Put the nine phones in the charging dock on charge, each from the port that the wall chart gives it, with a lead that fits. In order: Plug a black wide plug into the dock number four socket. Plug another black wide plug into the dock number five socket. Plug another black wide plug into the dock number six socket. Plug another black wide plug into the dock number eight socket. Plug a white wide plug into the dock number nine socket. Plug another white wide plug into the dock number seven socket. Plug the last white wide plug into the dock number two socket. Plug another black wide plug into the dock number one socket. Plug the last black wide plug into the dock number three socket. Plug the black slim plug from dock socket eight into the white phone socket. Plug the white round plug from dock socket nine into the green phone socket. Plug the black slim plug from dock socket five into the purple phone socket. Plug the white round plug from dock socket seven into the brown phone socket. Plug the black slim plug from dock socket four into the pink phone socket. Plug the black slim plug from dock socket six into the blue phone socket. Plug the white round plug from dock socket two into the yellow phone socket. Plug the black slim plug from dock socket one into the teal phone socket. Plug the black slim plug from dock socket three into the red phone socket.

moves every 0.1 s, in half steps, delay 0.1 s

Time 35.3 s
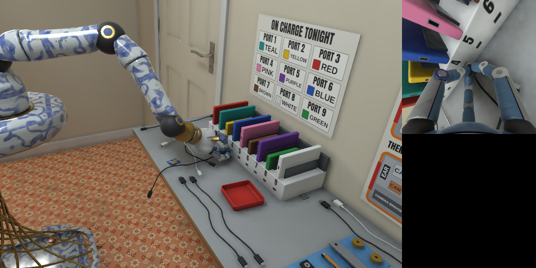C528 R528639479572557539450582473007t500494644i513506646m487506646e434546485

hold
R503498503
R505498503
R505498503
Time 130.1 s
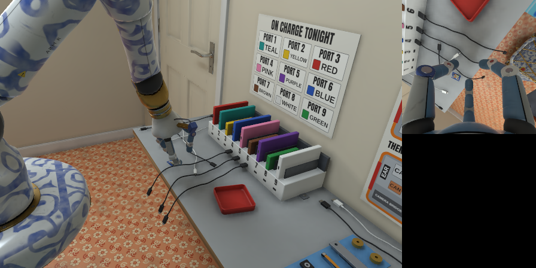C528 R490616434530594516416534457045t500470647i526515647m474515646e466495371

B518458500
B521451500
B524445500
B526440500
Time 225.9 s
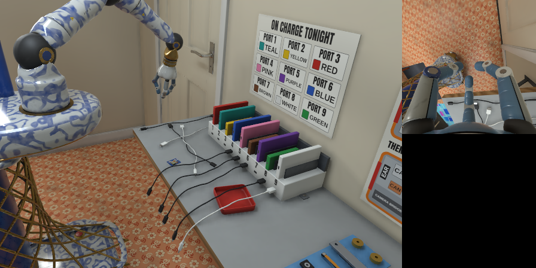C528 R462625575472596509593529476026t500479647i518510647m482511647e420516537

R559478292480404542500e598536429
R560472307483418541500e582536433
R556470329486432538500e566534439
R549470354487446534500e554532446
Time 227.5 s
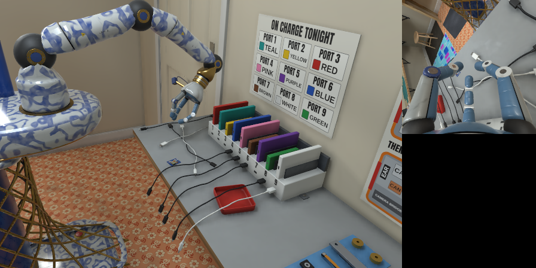C528 R482623507447570453553571547026t500479647i518510647m482511647e452532511

R487544488
R489524493
hold
R500500500
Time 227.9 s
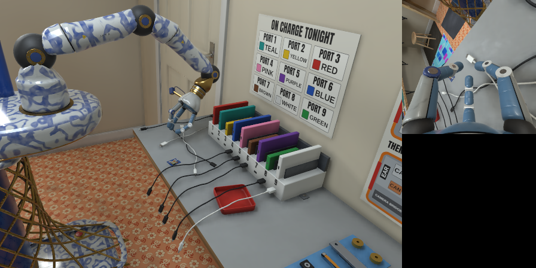C528 R479630505446571454553571546026t500479647i518510647m482511647e454536511

hold
hold
R493506494500498500500
R485512488500494500500
R477518479500492500500
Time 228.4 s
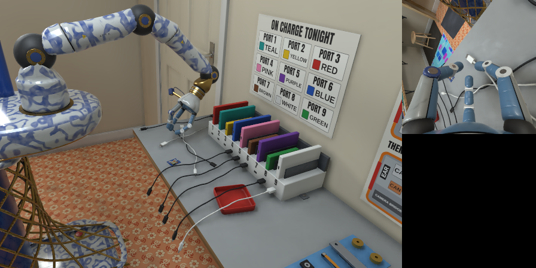C528 R478631504447571454553571547026t500479647i518510647m482511647e454535511

R472524474500490500500
R474526474500490500500
R477524479500490500500
R483522487
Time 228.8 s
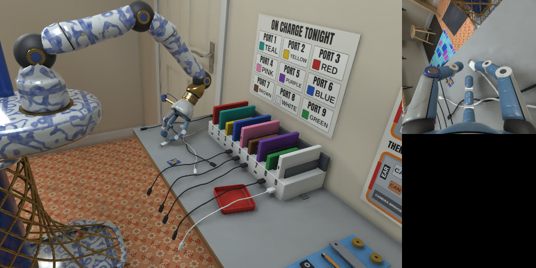C528 R473636499450571450549571551026t500479647i518510647m482511647e453533511

R491520494
R497518497
R501516498
R500510500
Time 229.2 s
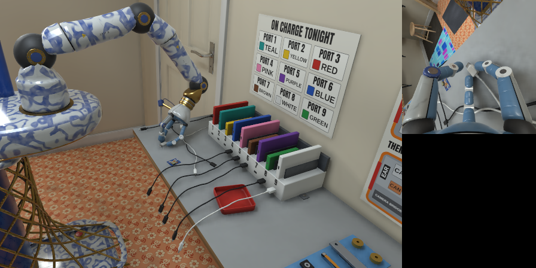C528 R471641498451571449548571551026t500479647i518510647m482511647e453534512

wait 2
Ri500502500m500502500
Rt500503500i497500500m503500500
Rt500505500i496499500m505499500
Rt500505500
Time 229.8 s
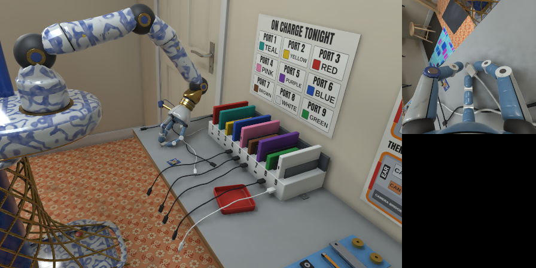C528 R471641498451571449549571551024t500480647i518509646m482509646e453535512

Rt500505500i496499500m504499500
Rt500505500i500501500m500501500
Rt500505500
Rt500505500
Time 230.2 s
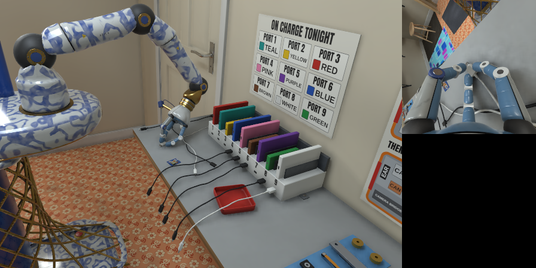C528 R471642498451571449549571552015t500486647i515507647m485507647e453535512

Rt500505500
Rt500505500
hold
Rt500502498i495499498m505498498
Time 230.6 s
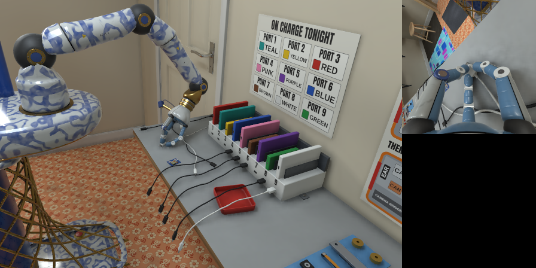C528 R471642498451571449548571552012t500493647i516508646m485508646e453535512

Rt500504496i491496496m509496496
Rt500504497m509496496
hold
hold
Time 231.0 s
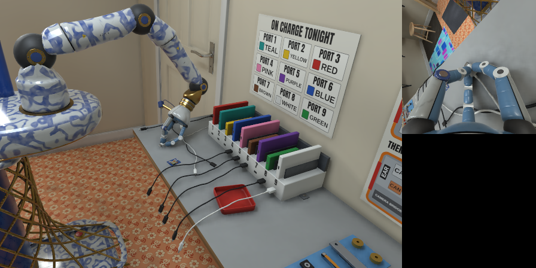C528 R471642498451571449549571552006t500497644i514506645m486506646e453535512

R500500500
R500502500
hold
R500502500
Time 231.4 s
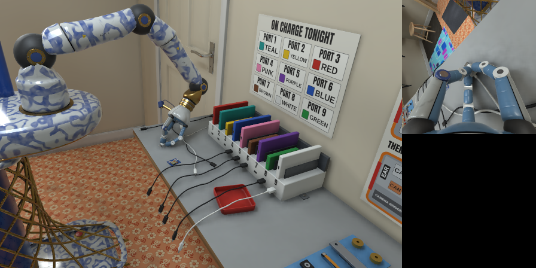C528 R471642498451571449548571552006t500497644i514506645m486506646e453535512

R500502500
R500504500
hold
Ri492499497
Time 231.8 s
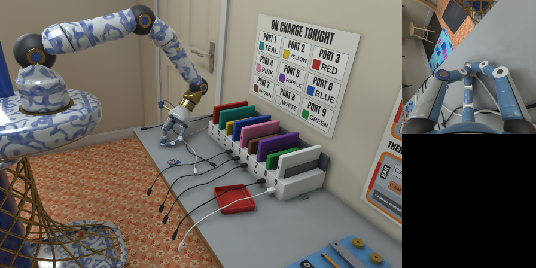C528 R471642498451571449548571551006t500497644i514505645m486505646e453536512

R499504498i492500497
Rm508499497
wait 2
R498498499
R498490499
R501482498
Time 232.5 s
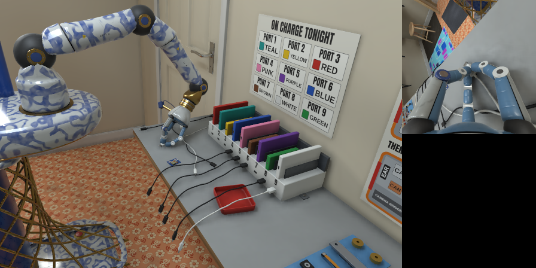C528 R471642498451571449548571552006t500497644i514506645m486505646e453535512

R501476498m509499496
R500470500
R500468500
R500468500
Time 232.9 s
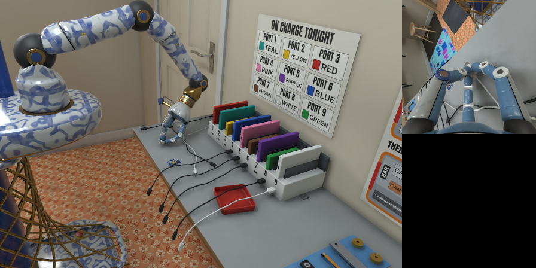C528 R471637498451571449549570552006t500497644i514506645m486506646e452531512

R500470500
R500480500
hold
R500500500499500502500
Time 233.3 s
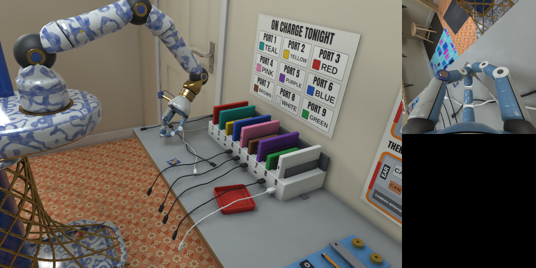C528 R471632498451571449549570552006t500497644i514506645m487506646e451527511

hold
hold
R495486495500498500500
R492470490500496500500
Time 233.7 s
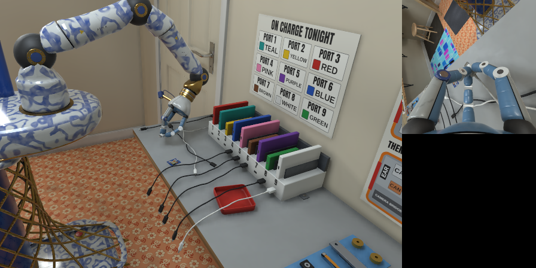C528 R471632498450570449548571552006t500497644i514506645m487506646e451528511

R489458487500496500500
R488452484500494500500
R484444481500494500500
R483436479500494500500
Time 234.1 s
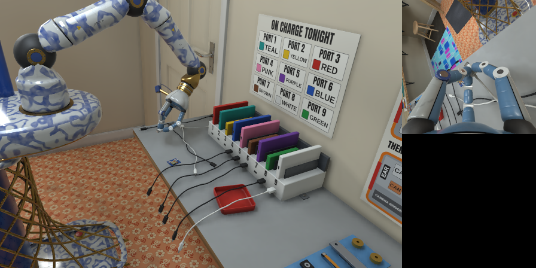C528 R469624495453571448546571553006t500497644i514506645m487506646e448519510

R479426476499492502500
R480414474498490501500
R489406480498486499500
R499402487499484502500i491499496
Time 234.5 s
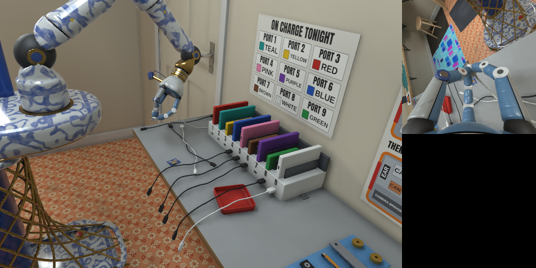C528 R466608490456571445543570556006t500497644i514506645m487506646e440505506

R509406496499484502500m509499496
R518410503498484501500
R526412511498482501500
R533412517498480501500
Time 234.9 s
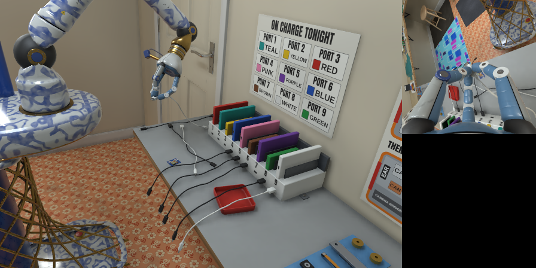C528 R467589488463571440536570561006t500497644i514507645m487506646e430494502

R543414526498478501500
R552420530499476502500
R555428519500474500500
R552436499498472499500
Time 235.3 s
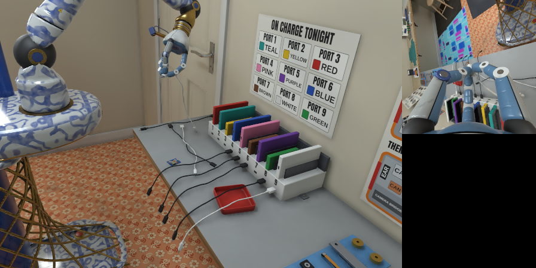C528 R476571493473571435526570566006t500497644i514507645m487506646e427491502

R542448482498474499500
R532460471498476499500
R527466460498476499500i491498497
R522468448500476500500
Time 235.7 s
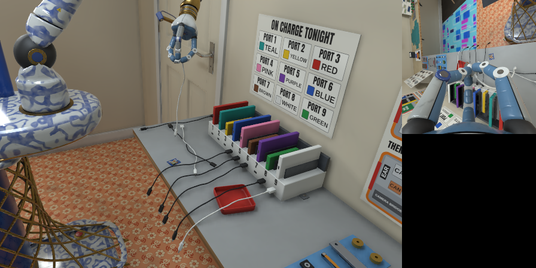C528 R486559491486571431513570570006t500497644i514507645m487506646e425489500

R515474429500478500500
R507482413500478500500i491498496
R500492401500478500500
R493498395498480499500
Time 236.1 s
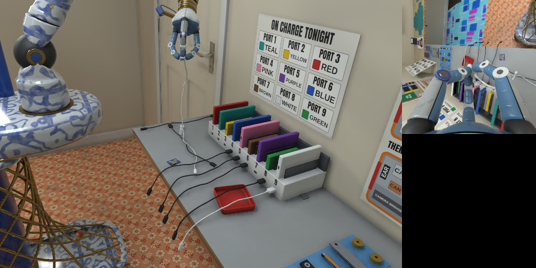C528 R490554476497571430501570571006t500497644i514507646m487506646e419484493

R489500392499482498500
R489500392501482498500
R490500390500480500500
R490500390500480500500
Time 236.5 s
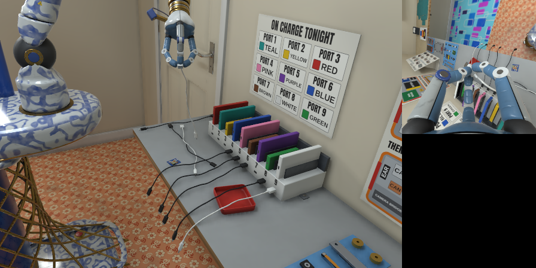C528 R489554453507571430492570571006t500497644i514507646m487506646e410478484

R489500392500482500500
R489500392500482500500
R492500390501480498500
R492502390501480498500
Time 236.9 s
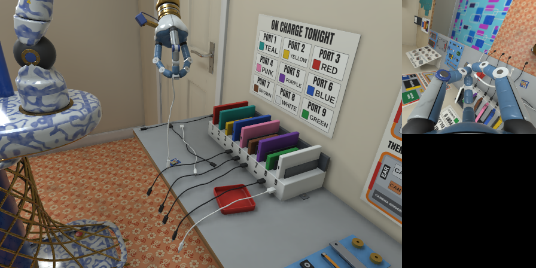C528 R487554430517571432482570569006t500497644i514507646m487506646e403475477

R492510398501478498500
R494518414500476500500
R497514448500484500500
Rt500500499
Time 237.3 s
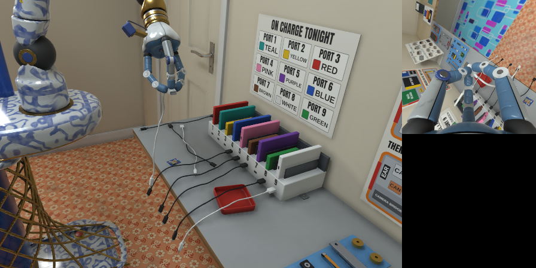C528 R486557410528572436471570565006t500497644i514507646m487506646e400474472

R502500499499498498500
hold
Rt500500501
Rt500501500i492497496m508497496
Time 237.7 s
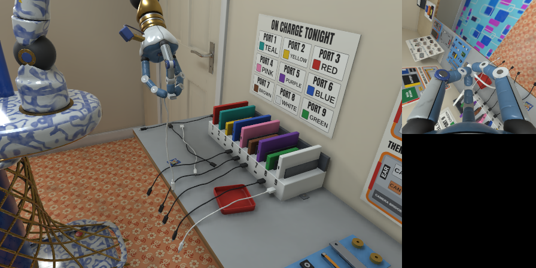C528 R487557407530571436470570564006t500497643i514507646m487506646e400474471

hold
hold
R502516478500488500500
R503534457500476500500m508498497
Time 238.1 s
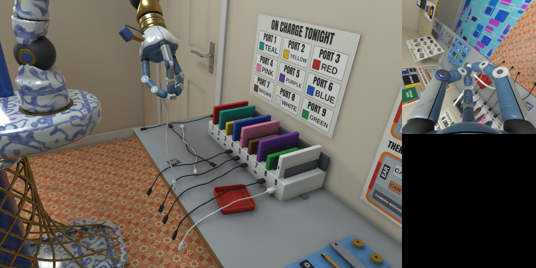C528 R487557407530571436470570564006t500497644i514506646m486505645e400474471

R505546452500470500500i492498497
R507550458500468500500
R512556472500466500500
R516562486501464498500m508499496e558518507
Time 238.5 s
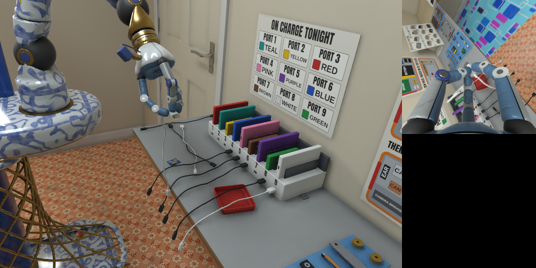C528 R488566399542571443458570557006t500497644i514506646m486505646e405475469

R519560505502464501500e579530544
R522550520501466502500t500502499
R529536522499468498500
R529542522501466498500
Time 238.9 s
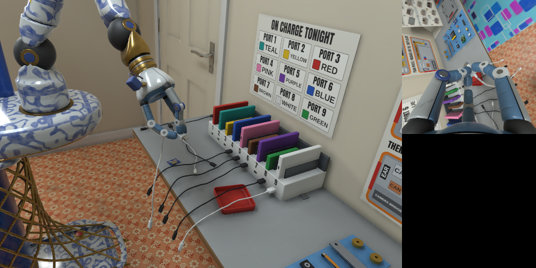C528 R493578399554572456445570545006t500497644i514506646m487506645e419481475

R534544528501462498500i492499496
R540540536500460500500
R543534540500462500500
R544528543500462500500
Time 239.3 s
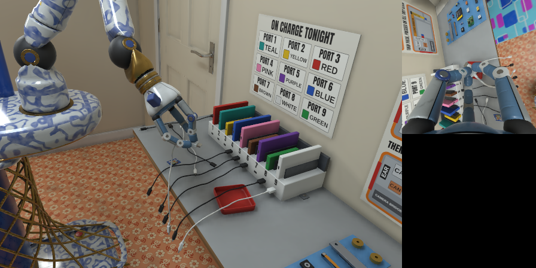C528 R500587405564571471435570529006t500498643i514506646m486506645e430488476

R549524548501462498500
R555522552502462499500
R558522553502462501500
R562520554500464500500
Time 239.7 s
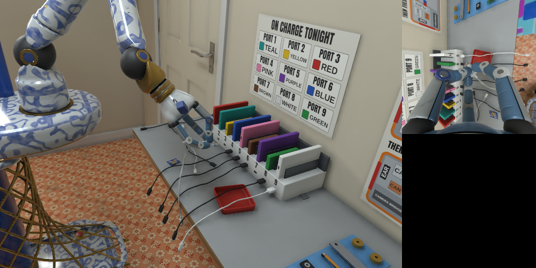C528 R511592416570571490430571511006t500498643i514506645m486506645e436493474

R566518555500466500500
R570518556500468500500
R574518557502468501500
R577518560502468499500
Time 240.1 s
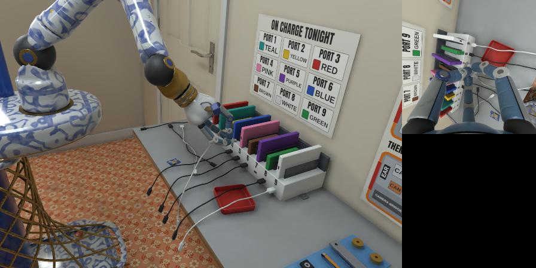C528 R525596428570571508429570493006t500498643i514506645m486506645e443500474

R577516560501472498500
R576514557501476498500i492499497
R567516551501480498500
R556520540501484498500m509499497
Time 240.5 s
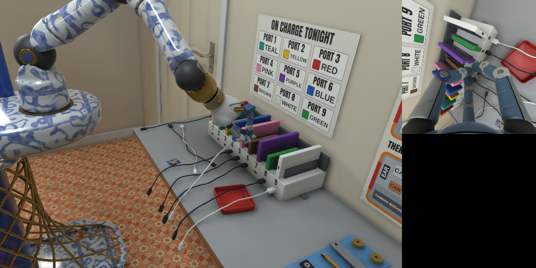C528 R541600441566571523432570478006t500498643i514507645m486506645e451509474

R547518533501486498500
R542512530501488498500
R533508525500490500500
R524508519500492500500
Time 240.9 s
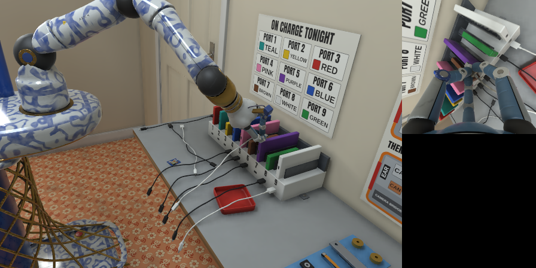C528 R551604449564571531435571471006t500498643i514507646m487506646e456518473

R516510510
R509508505
R504508501501500498500
R500508500
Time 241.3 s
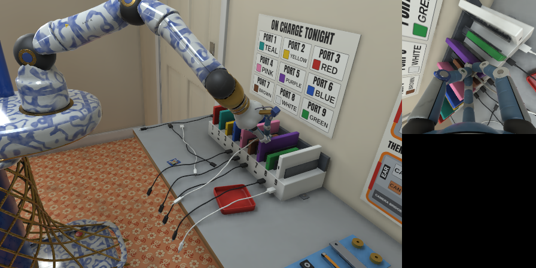C528 R555606452562571533436570469006t500498643i514507646m487506646e458522473

R500508500
R500506500
hold
Ri491499497
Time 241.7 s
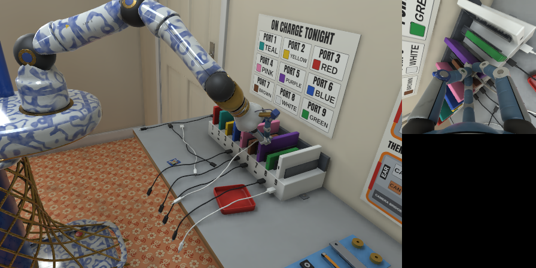C528 R555608452563570533437571469006t500498643i514507646m487506646e458523472

hold
hold
hold
Ri496500498m505499498
